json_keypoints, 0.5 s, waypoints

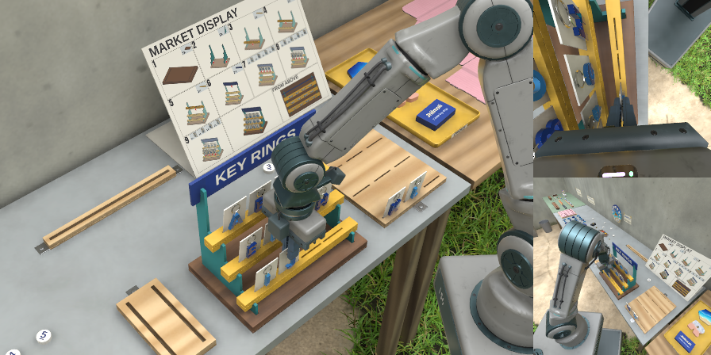R 447 -119 908, 3 -4 -100, -64 77 -5, 3. Base. Camera 516 672 1895, -2 -70 -71, -100 3 0
{"arm": {"points": [443.8, -113.5, 1027.4, 454.4, -127.5, 908.1, 439.6, -109.6, 906.9]}, "base": [0.0, 0.0, 0.000]}

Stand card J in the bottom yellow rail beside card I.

{"arm": {"points": [444.4, -113.5, 1026.3, 459.4, -133.2, 907.4, 435.0, -103.8, 905.6]}}
